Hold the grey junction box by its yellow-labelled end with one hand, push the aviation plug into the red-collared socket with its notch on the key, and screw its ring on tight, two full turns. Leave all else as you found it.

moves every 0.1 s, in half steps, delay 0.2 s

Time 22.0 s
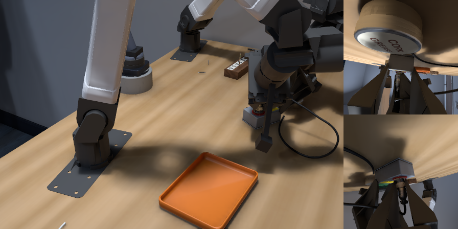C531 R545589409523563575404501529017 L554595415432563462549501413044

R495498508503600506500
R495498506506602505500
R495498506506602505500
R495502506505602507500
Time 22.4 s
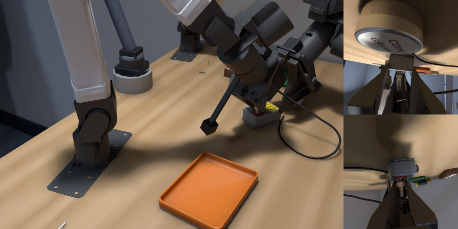C531 R545589409560564548439498579017 L554595415432563462549501413044

R496506504503604508500
R496508504503604510500
R496508504503604508500
R496506504501604506500
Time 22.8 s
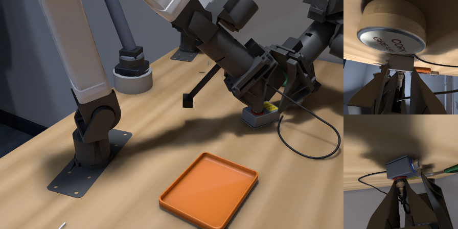C531 R545590409575566499505496600017 L554595415432563462549501413044

R496504504501600506500
R496502504502582504500
R496500504500560502500
R497500506500534500500
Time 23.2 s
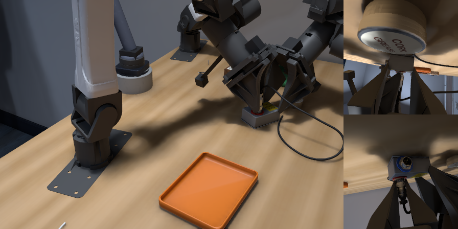C531 R545591408554569453567498574017 L554595415432563462549502413044

R499498506500516500500
hold
hold
hold
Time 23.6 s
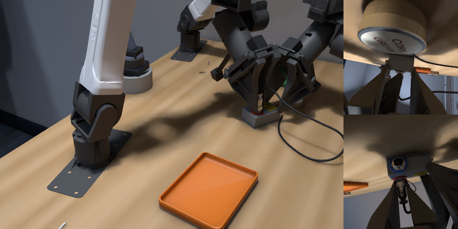C531 R544591408542570442582499558017 L554595415432563462549502413044

hold
R501498508502500498518
hold
hold
hold
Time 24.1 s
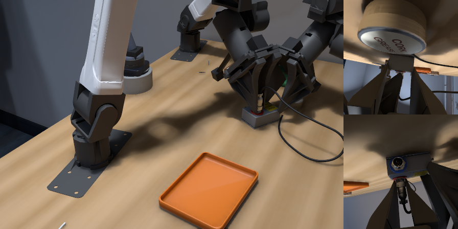C531 R544591408542570442582498558035 L554595415432563462549502413044

R501498506502492498500
R502498502502470498500
R500496498502440496500
R500492502501408492500
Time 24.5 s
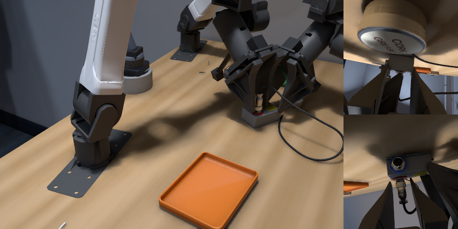C531 R545591408546570445577498563035 L554595415432563462549502413044

R504488504501388490500
R506488505499380488500
R504488502499378486500
R500490504499378486500
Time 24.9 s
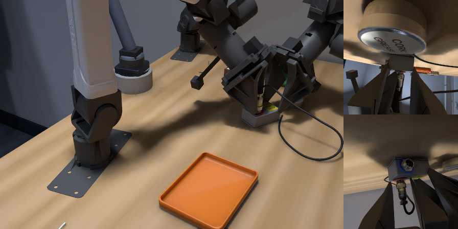C531 R545590409571568481529496596035 L554595415432563462549502413044

R499490506499382490500
R499494506501382494500
R502496504500382496500
R506496503502384496500
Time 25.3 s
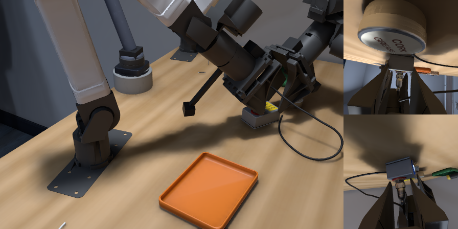C531 R545589409566563541449497586035 L554595415432563462549502413044

R506494501505390494500
R504494498505394494500
R504496500505408494500
R502496504502430496500
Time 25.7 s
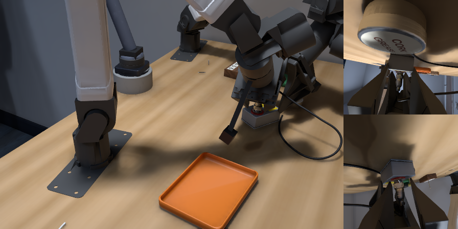C531 R545589410512562578401500515035 L554595415432563462549502413044

R501498508500454498500
R504500504500476500500
hold
hold
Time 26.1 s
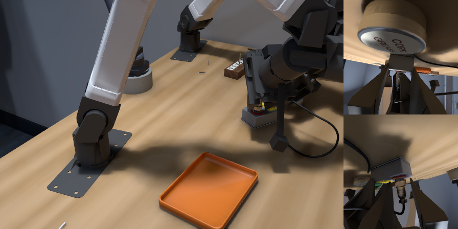C531 R545589410486562577402501481035 L554595415432563462549502413044

R503500508502498498500
hold
hold
R501500508502498498465
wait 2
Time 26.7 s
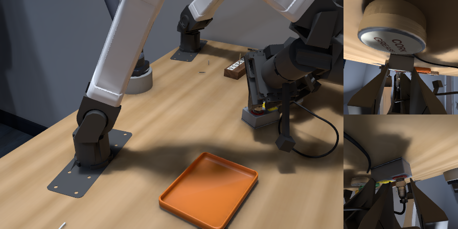C531 R545589410485562577402501480020 L554595415432563462549502413044

hold
R501498506502506498500
R502492504504524496500
R500488504506548497500
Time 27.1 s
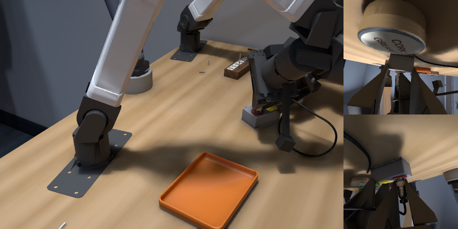C531 R545589410485562577402501480017 L554595415432563462549501413044

R495490508504570498500
R493494509502586502500
R493494507502594504500
R495496508504598504500
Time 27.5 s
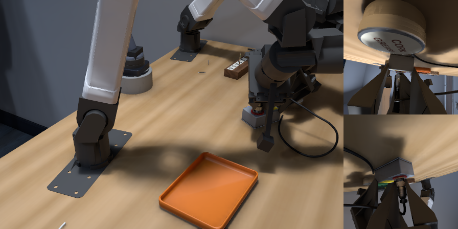C531 R545589410514562577402501518017 L554595415432563462549501413044

R495496508504600504500
R495498506506602505500
R497498506505602507500
R497500506505600507500
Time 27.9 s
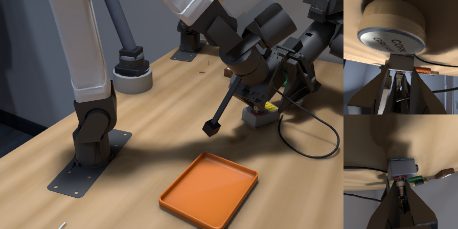C531 R545589410562563546442497582017 L554595415432563462549501413044

R497504506505602509500
R498508504503604510500
R500508504503606512500
R498508504503604510500
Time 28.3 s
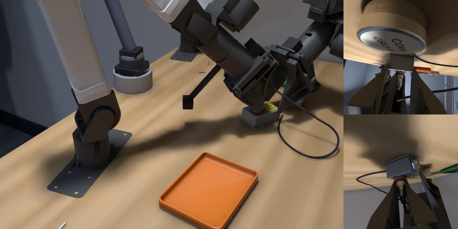C531 R545590409575566503500495600017 L554595415432562462549502413044

R498506504503600508500
R498504504502588504500
R498502504500566502500
R499502506500544502500
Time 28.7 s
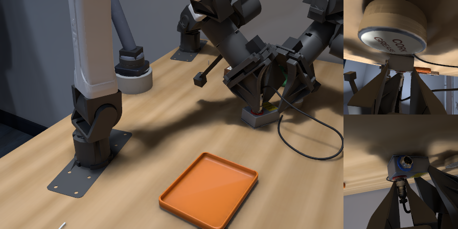C531 R545591408553571453569497572017 L554595415432563463549502413044

R499500506
hold
hold
R503500508500502498518
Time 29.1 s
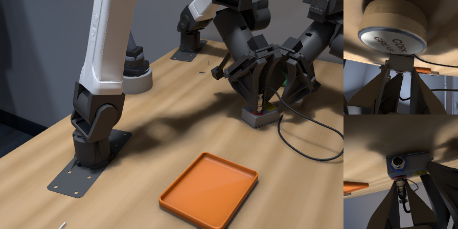C531 R544591408542571443582498557017 L554595415432563463549502413044

hold
hold
hold
R502500504500490500500
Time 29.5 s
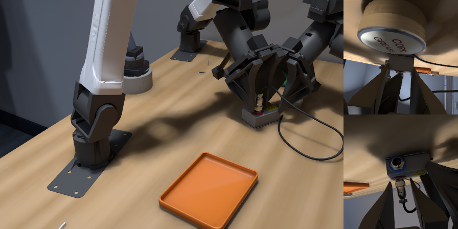C531 R544591408542571443582497557035 L554595415432563462549502413044

R502498502502468498500
R502496500503438494500
R500490502501406490500
R504488502499388488500
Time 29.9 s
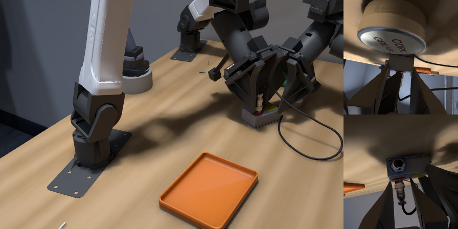C531 R545591409553571453569497572035 L554595415432563462549502413044

R506486503498382484500
R504486504498380484500
R500488504497382486500
R497490506499382488500
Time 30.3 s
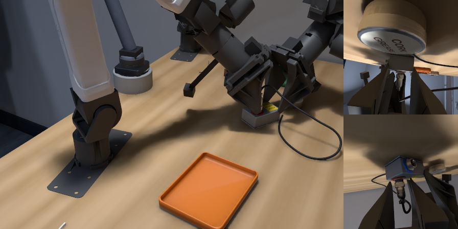C531 R545589409576565505497496600035 L554595415432563462549501413044

R498494504501382492500
R500496504501384494500
R504496502501386494500
R506492501503386492500
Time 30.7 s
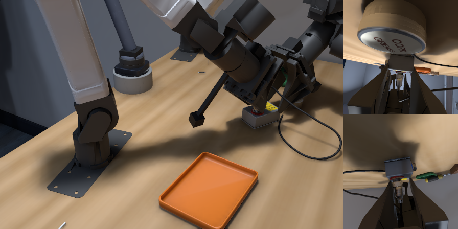C531 R544589410552562559426498567035 L554595415432563462549502413044

R508492499503394494500
R508494501503410494500
R503496506502430496500
R501498508502454496500
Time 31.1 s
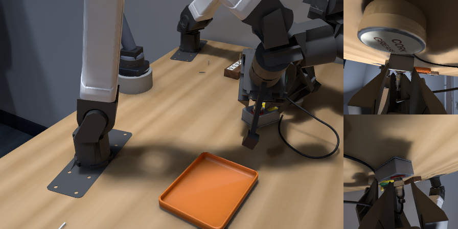C531 R544589410497562579400501495035 L554595415432563462549501413044

R506498505502476498500
hold
R505500507
hold
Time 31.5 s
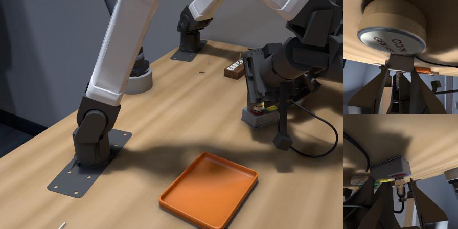C531 R544589410486562577402501481035 L554595415432563462549501413044

R505500507502498498465
hold
hold
hold
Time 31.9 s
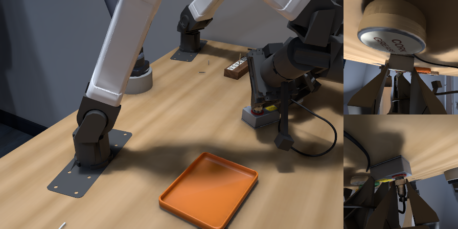C531 R544589410486562577402502481017 L554595415432563462549501413044

R503498506502502498500
R504494504504520498500
R502490504506542497500
R497490508506566499500
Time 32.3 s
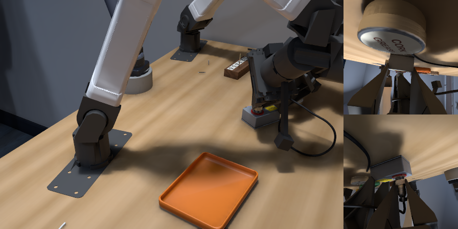C531 R545588410490562578401502485017 L554595415432563462549501413044

R495494510504582502500
R495496506504592504500
R495496506503596506500
R495498506505598507500
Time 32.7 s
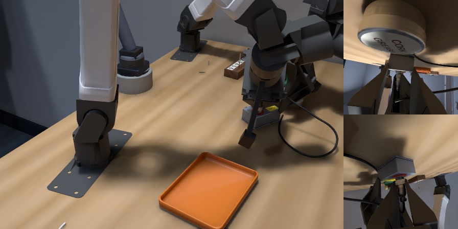C531 R545588410530561573407500538017 L554595415432563462549501413044

R495498506507600507500
R495498506507600507500
R495500506509600507500
R495506506509604509500
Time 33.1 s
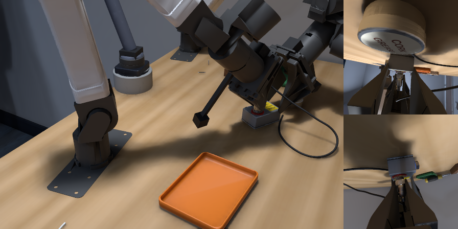C531 R546588410568563539452497588017 L554595415432563462549501413044

R497510506507604511500
R497510506507606513500
R497510506507604513500
R497510508507600511500
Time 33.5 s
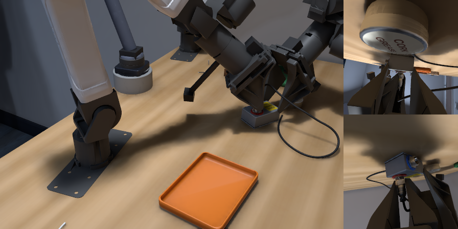C531 R546589409572567481531494595017 L554595415431562463549502413044

R497508510505594507500
R497506510506572505500
R499504512506550503500
R501504514504526500500
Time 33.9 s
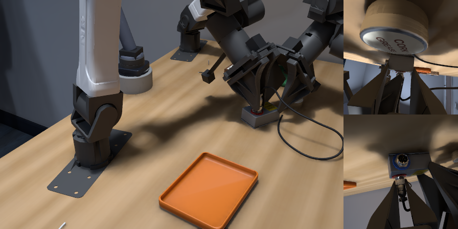C531 R545590408547570446577497564017 L554595415431562463549502413044

hold
hold
R505504515504500498518
hold
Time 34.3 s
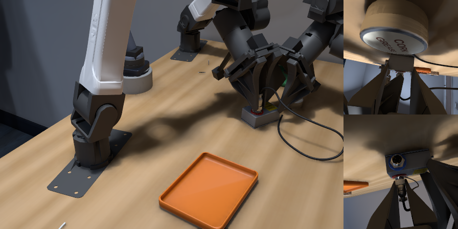C531 R545590408543570442582497557017 L554595415431562463549502413044

hold
hold
R505502515504496498500
R505500511504476498500
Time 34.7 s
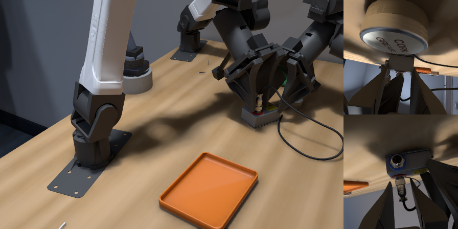C531 R545590408543570443582497558035 L554595415431562463549502413044

R503498508504448496500
R500492504503416492500
R501486506501392488500
R504486504498382484500
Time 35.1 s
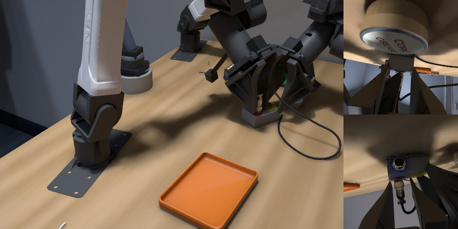C531 R545590409564569465552495585035 L554595415431562463549502413044

R504488504498380484500
R499490506497380486500
R497490506497380488500
R497492506499382490500
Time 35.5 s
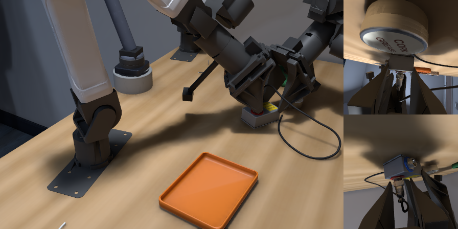C531 R546589410575564516483495598035 L554595415431562463549502413044

R500496502499384492500
R504496502499386494500
R506494503501388494500
R508492501503394492500
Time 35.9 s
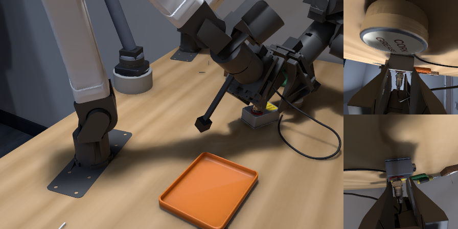C531 R545589411544561566417499556035 L554595415431562463549502413044

R508494499503402494500
R506496503502422496500
R503498506500446496500
R501498506502472498500
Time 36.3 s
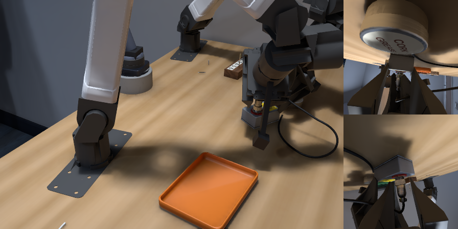C531 R545589411496561579400502494035 L554595415431562463549502413044

R506498505502488498500
hold
hold
R505500507502498498465
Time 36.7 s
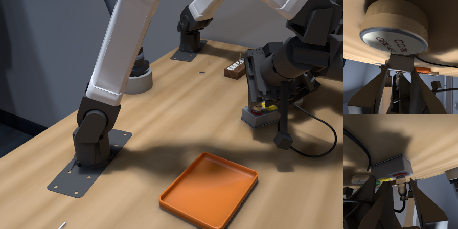C531 R545588411487561578402502482035 L554595415431562462549502413044

hold
hold
hold
R507498507502502498500
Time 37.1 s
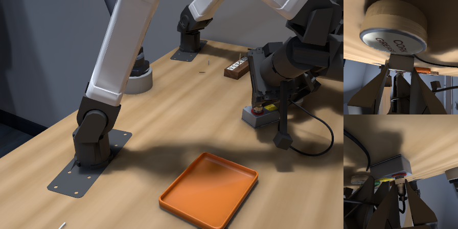C531 R545588411487561578402502482017 L554595415432563462549502413044

R508494503504522498500
R506490501506544499500
R500492504504568500500 L505504494496500500500
R498496504502584502500
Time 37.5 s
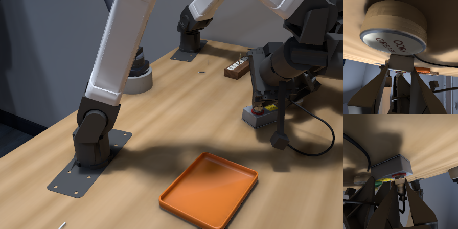C531 R545588410502561579400501501017 L554595415432563462550502413044

R496498500502594504500
R494500499502596504500
R494502499503600506500
R492502499503602508500
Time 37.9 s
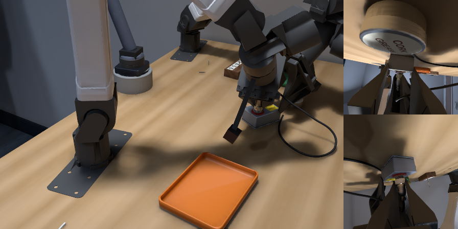C531 R546588410542561567416499554017 L554595415432562462550502413044

R492504499505600509500
R492506499505600511500 L505504494
R494510501505602513500
R494514501503604514500
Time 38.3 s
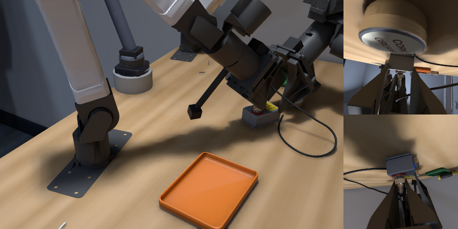C531 R546588410573563526470495595017 L554595415431562462550502413044

R494514501503604514500
R494514501503604514500
R494514503503598512500
R494512503503590510500
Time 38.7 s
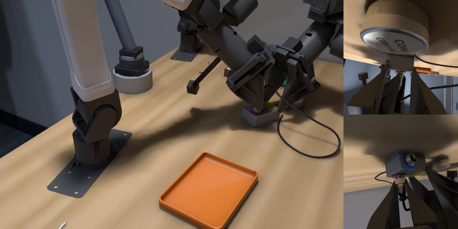C531 R546589408568568474540495591017 L554595415431562462550502413044

R493510505501570506500
R495508508502546504500
R497506510502522502500
R499506510502508502500
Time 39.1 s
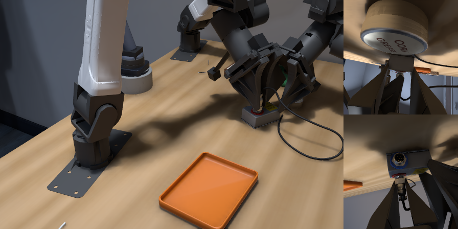C531 R545590407545570445579497561017 L554595415431562462550502413044

hold
hold
R501506512502500502518
hold
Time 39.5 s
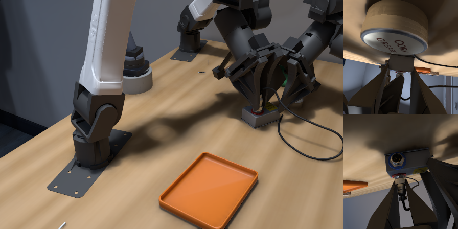C531 R545590407543570443581497558019 L554595415431562462550502413044

R501504510502500500500
hold
R499502506502494500500
R502498504502474498500
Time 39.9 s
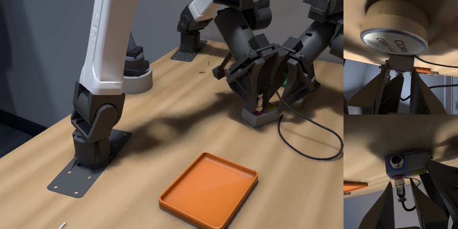C531 R545591408543570443581498558035 L554595415431562462550502413044

R502494502505446494500
R501488506503412490500
R503486508501390488500
R503488506500382484500
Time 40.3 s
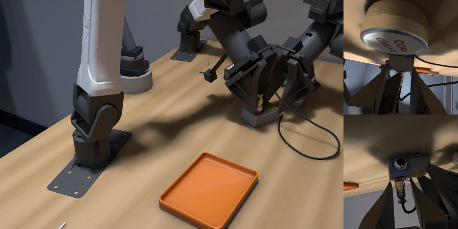C531 R545590409560570461558496582035 L554595415431562462550502413044

R502490504498380484500
R498490504498380484500
R498490504497378486500
R498494504499380490500
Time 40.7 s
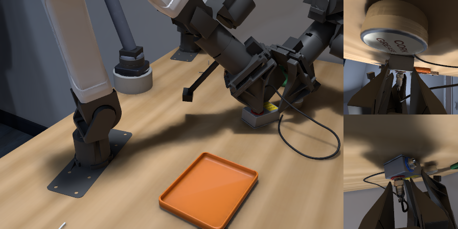C531 R545589410573563526470496595035 L554595415431562462550502413044

R500496502501384494500
R504496500500388496500
R508494499503390494500
R508494499505396492500
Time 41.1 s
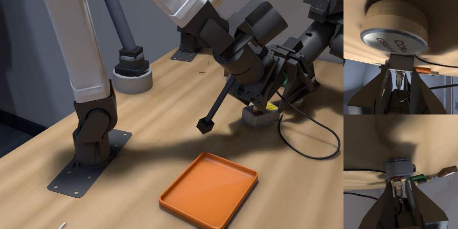C531 R545589410535561571411499545035 L554595415431562462550502413044

R506496501505404494500
R502498504500426496500
R501500506500448498500
R502502504500474498500
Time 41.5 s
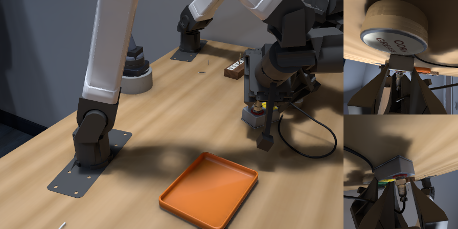C531 R545588411494561579400502491035 L554595415431562462550502413044

R503502506
hold
hold
R501502506500496500465
hold
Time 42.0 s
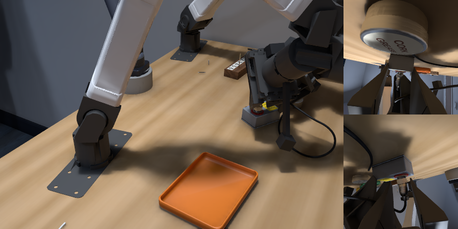C531 R545588410486561578402503481035 L554595415431562462550502413044

hold
hold
R505500507502500498500
R506496505502516498500
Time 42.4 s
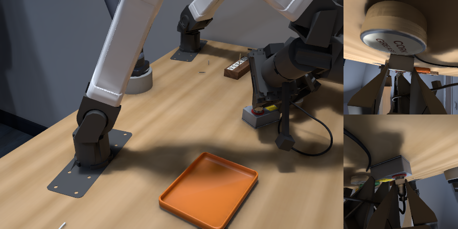C531 R545589410485561578402501481017 L554595415432562462550502413044

R506492501504538498500
R500492502504562500500
R493496505502580502500
R494498503500594504500
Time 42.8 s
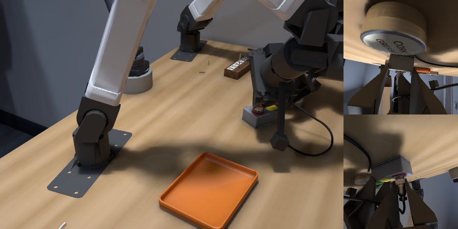C531 R545588410498561579400501497017 L554595415432562462550502413044

R492500501501598506500
R492500501503600506500
R492502501503600506500
R492504501503602508500
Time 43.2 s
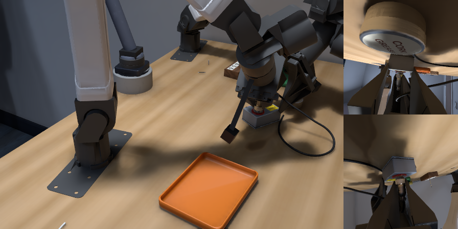C531 R546588410544561565418499557017 L554595415432562462549502413044

R494504501505600509500
R494508499503602510500
R494512499503604512500
R494514499503604512500
